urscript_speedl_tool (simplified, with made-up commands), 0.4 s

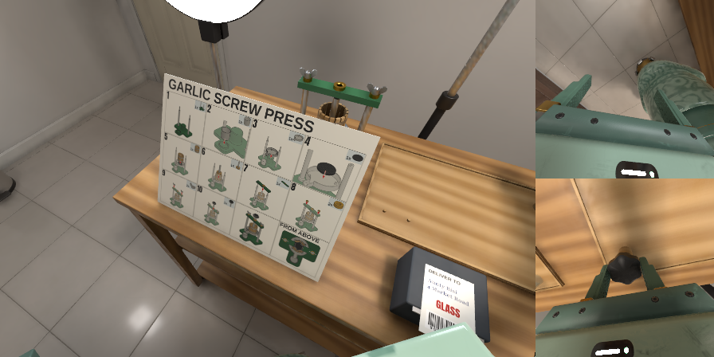R 660 424 304, 0 100 0, -89 0 46, 51. L -376 647 -62, 0 100 0, 97 0 23, 110. Base. Camera 1303, 0 78 63, 100 0 0

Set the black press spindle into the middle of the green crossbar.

right: speedl(in_tool([0.001, 0.003, -0.075, 0.00, 0.00, -0.01]), a=5)
right: rq_move(160)
left: speedl(in_tool([0.000, 0.000, 0.000, 0.00, 0.00, 0.00]), a=5)
left: rq_move(0)
set_base([0.000, 0.000, 0.000])
